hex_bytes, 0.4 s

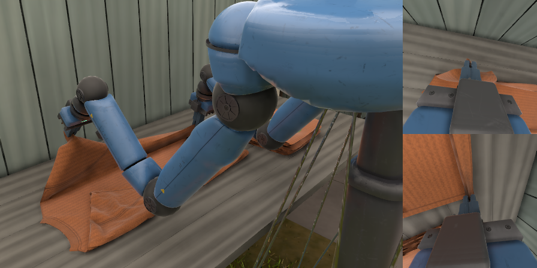R -15 593 1360, -22 95 21, -69 -30 66, 5. L -386 468 1016, -50 72 48, 69 0 72, 4. Base. Camera 652, 0 42 91, 100 0 0

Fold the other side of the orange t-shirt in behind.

8017FE812800800800FFF7FF801808800800800F15800800800
